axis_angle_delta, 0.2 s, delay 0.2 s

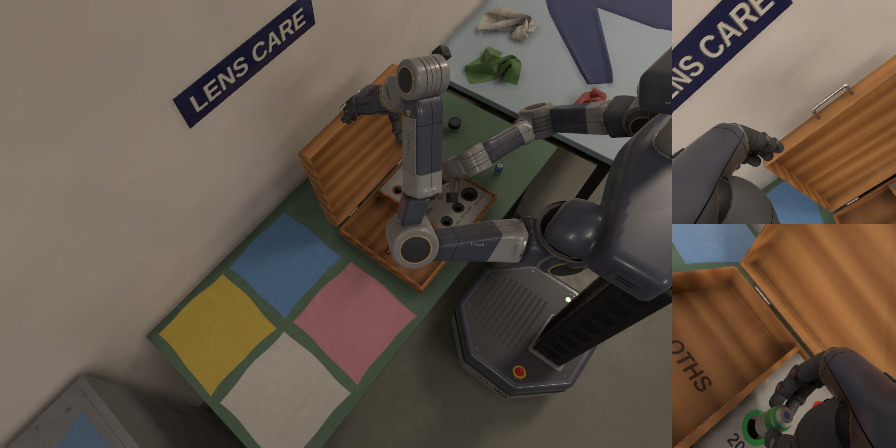R 459 118 88, 0 0 -100, 94 35 0, 17, tips 14 31 124, 24 63 126, 6 62 125, -10 43 56, -22 42 51. L 519 244 486, 0 0 -100, -100 0 0, 96, tips 15 12 123, 21 -106 124, 4 -106 125, -13 -107 122, -28 -104 102. Base. Camera 104 732 1224, 39 -29 -87, -75 -66 -11

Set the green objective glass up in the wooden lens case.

right position: 0.0 0.0 -0.7; rotation: 0.63 -0.75 -0.23 0.1; gripper: 0.2; thumb: 0.1 1.1 -0.3; index: -0.1 -0.6 -0.2; middle: 0.0 -0.5 -0.2; ring: 0.0 0.0 0.0; little: 0.0 0.0 0.0
left position: 0.0 0.0 0.0; rotation: 0.48 -0.87 0.11 0.1
base: 0.0 0.0 0.0
